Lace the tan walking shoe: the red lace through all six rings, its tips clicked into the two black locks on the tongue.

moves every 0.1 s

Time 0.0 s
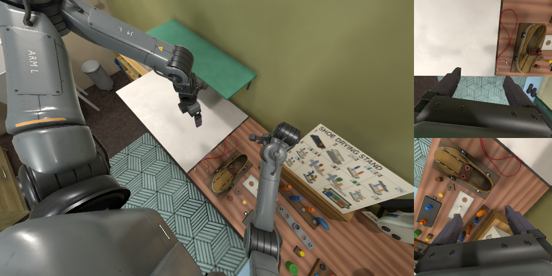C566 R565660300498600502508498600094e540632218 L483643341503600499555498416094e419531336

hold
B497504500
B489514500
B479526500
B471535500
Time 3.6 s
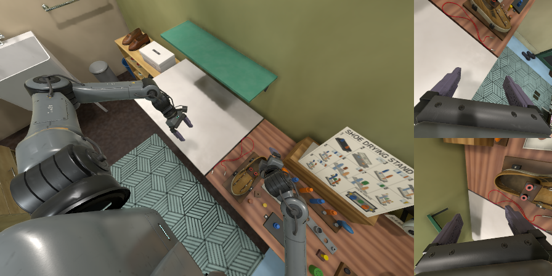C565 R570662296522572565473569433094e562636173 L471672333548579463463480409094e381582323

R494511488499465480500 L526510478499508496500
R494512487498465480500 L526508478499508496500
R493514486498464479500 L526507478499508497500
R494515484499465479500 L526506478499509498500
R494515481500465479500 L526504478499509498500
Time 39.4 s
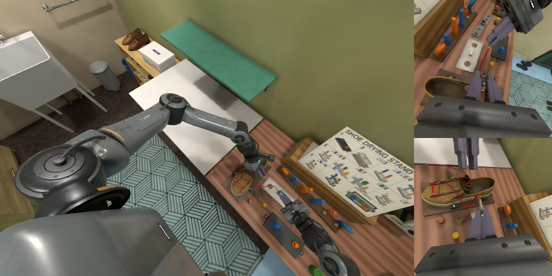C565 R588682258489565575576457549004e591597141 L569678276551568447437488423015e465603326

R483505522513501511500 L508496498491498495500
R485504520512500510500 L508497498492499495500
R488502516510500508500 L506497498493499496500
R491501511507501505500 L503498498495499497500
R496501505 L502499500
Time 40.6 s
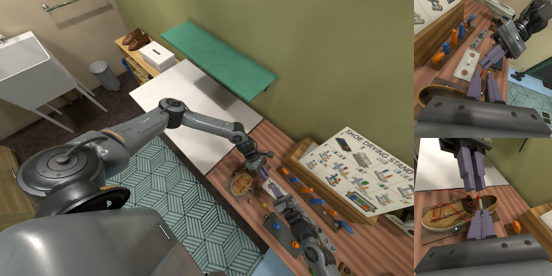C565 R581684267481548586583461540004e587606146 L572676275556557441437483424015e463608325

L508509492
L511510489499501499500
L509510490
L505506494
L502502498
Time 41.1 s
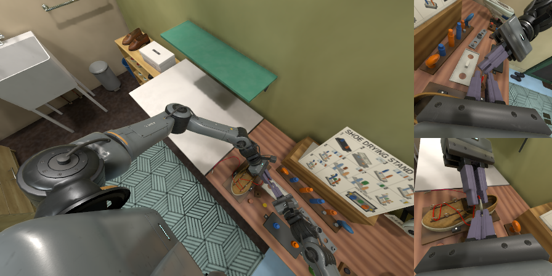C565 R581684267481548586583461540004e587606146 L576681270556556439436482425015e468610320

hold
hold
L500500500500500500485
hold
hold
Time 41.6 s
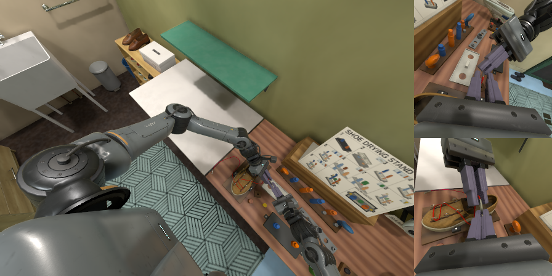C565 R581684267481548586583461540004e587606146 L576681270556556439436482425015e469610320

hold
hold
hold
R500500500500500500510
hold
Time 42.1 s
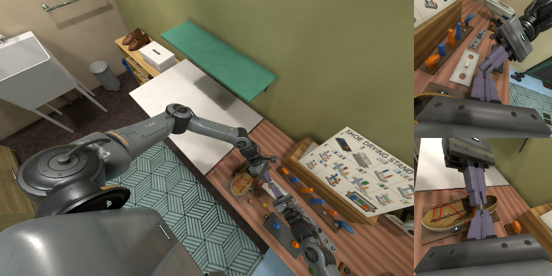C565 R581684267481548586582461541004e587606146 L576681270556556439436482425005e469610320

hold
hold
hold
hold
R503500497
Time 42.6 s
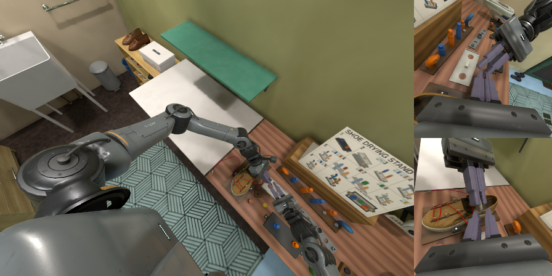C565 R581684267481548586583461541014e587606146 L576681270556556439436482425005e469610320

R507502490 L500500501500499500500
R514503480 L499501501501498503500
R521504472 L498502502503496506500
R522504472499498501500 L498503503505493509500
R514504479498497501500 L496504505506491512500
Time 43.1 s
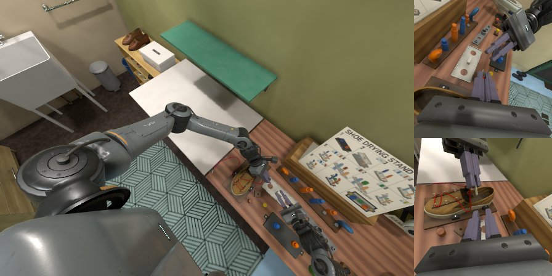C565 R588685258480548585582461541014e587602140 L576682271555562444441481421005e468609321

R504504489497496501500 L495504505506490513500
R496505497497496502500 L496504505507490513500
R493505501497496502500 L497504505507491513500
R492505502496496501500 L496505505506491513500
R492504503496496501500 L496505504506490513500
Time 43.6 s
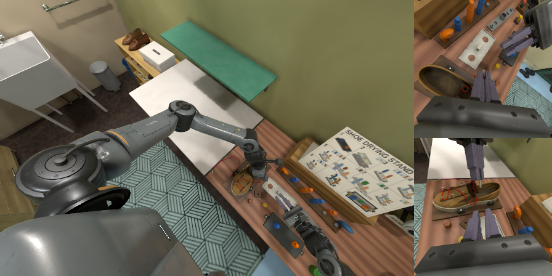C565 R588688254472553580580466550014e589601141 L573684274545581464464479409005e474606320

R491505502497496502500 L496505504507490514500
R491505502497495502500 L497504504507491514500
R492505502497495501500 L497504504507491513500
R492504502497496501500 L497504505507490513500
R491505501497496502500 L496504504506490513500
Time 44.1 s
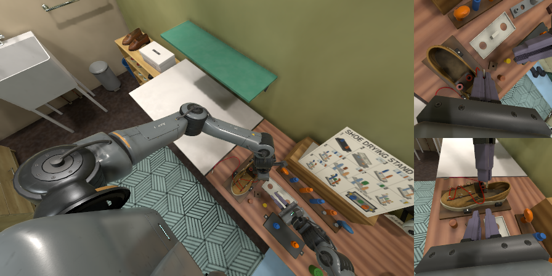C565 R583691255465556575576471558014e590602146 L572687276530593480484484402005e485602314

R492505502496496502500 L497504504506490513500
R491505502496496501500 L497505504507490514500
R492504502497496501500 L496506506507491513500
R493504501497496501500 L494507507506492512500
R494504502498497501500 L492509510505493509500
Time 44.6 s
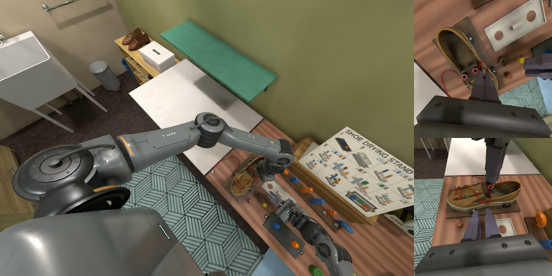C565 R578693256457560567572478566014e591603151 L569690280505600497507496400005e498598300

R497502501499498501500 L492510510503496506500
R499501500 L493509508501498503500
L496505504
R499500500 L498502502
hold
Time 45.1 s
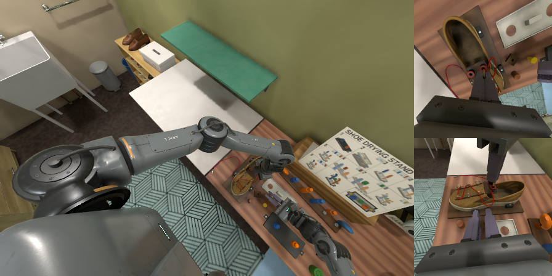C565 R577694256455560566571479567014e591603153 L566694283500600500512500401005e500599298

hold
hold
L500502500
L500505500
L500509499
L500510500
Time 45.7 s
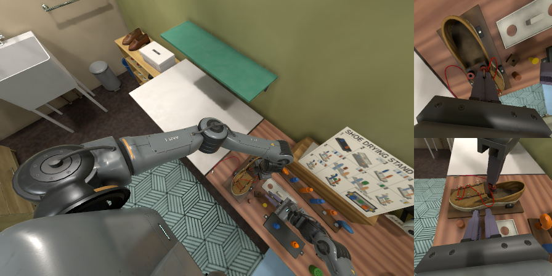C565 R577694256455560566571479567014e591603152 L566696283500600499512499401005e500600297

L500510500
L500509500
L500506500
L499506500
hold
hold
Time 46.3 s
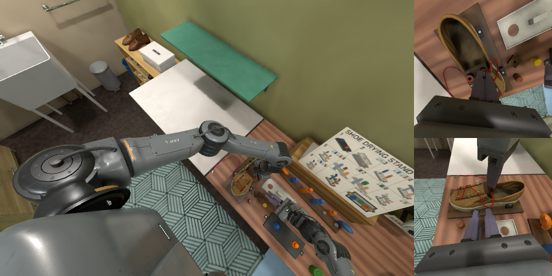C565 R578694256455560566571479567014e591603152 L566698283500600499512499401005e500600295

L499505500
L499503500
L499501500
L499500500
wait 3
L499500500500500500517
hold
hold
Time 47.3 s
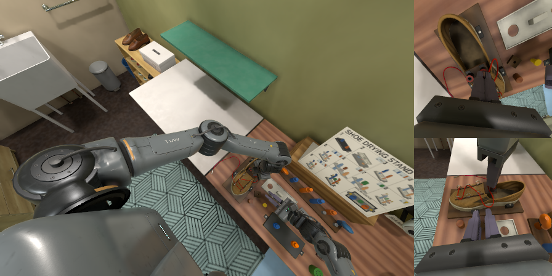C565 R578694256455560566571479567014e591603152 L566698283500600500512500401005e500601296

hold
hold
hold
hold
hold
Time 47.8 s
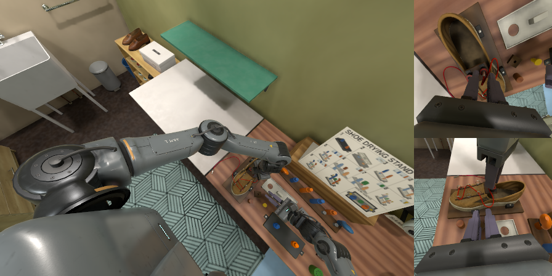C565 R578694256455560566571479567014e591603152 L566698283500600500512500401022e500601296

L500496500
R499499500500500499500 L500490500
R497499500499501498500 L500481500
R495498500499501497500 L499472500
R494497500499501496500 L495473501500498497493
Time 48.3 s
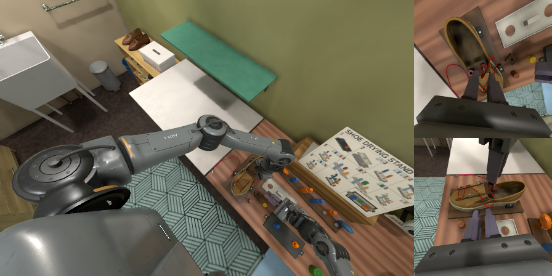C565 R576693256457562566571478567014e591603151 L566690283500600500512500401022e499598300

R493497500499501496500 L489482501499495493500e478495534
R492498499499501496500 L480493501498492490500e467501539
R493498500499501496500 L476500500498490488500
R493498500498502496500 L474504500498489487500
R493498499498502496500 L473504500498488487500
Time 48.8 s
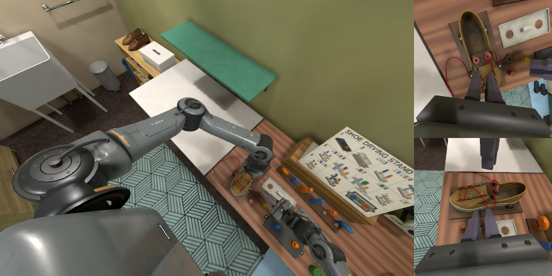C565 R573692256463566565571474566014e591602149 L557686284518598499525495403015e479600319

R494498499499501496500 L473504500497488487500
R494498499499501496500 L472504500498487487500
R492497500499501496500 L472503501499486489500
R492497500499501496500 L471503500499486490500
R493498500499501496500 L471503501501486490500
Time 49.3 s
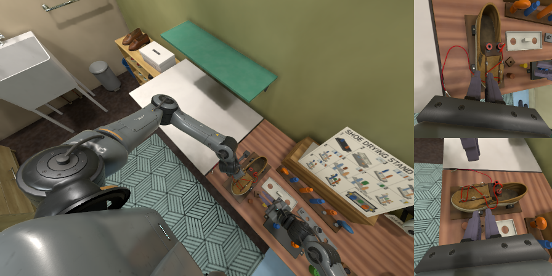C565 R569691256470570565570470565014e591601147 L541688284540592504546484413015e453607329

R493498499499501496500 L471504501502486491500
R493497499498501496500 L471504501503485493500
R493497500498502496500 L471503501504485494500
R493497500499502495500 L472505501505486495500
R492498499499501495500 L471509501507485496500e505493504
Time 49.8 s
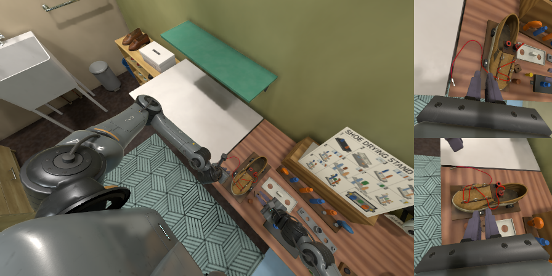C565 R565689256478574563569466564014e591601146 L525689285549585521566480428015e437609330

R493497500499501496500 L472516501508485497500e530488504
R493497500499501496500 L473524503509486498500
R493497500498501496500 L473531504510487499500
R493498499498501496500 L474536503511488500500
R493497500499501496500 L478536502511490501500
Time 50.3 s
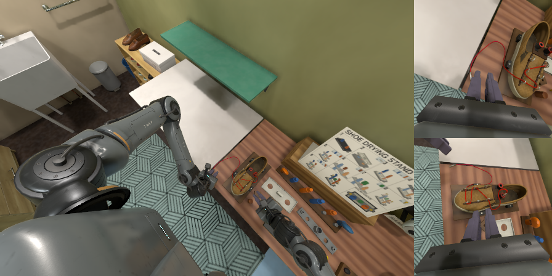C565 R560688255486578561567462563014e590601146 L508704286542575550584489446015e459608326

R494498499499501496500 L486533500510494503500
R494498500499501497500 L492527500507497504500
R496499500499501498500 L497517500504499504500
R498499501 L499509501
L500503500501500501500
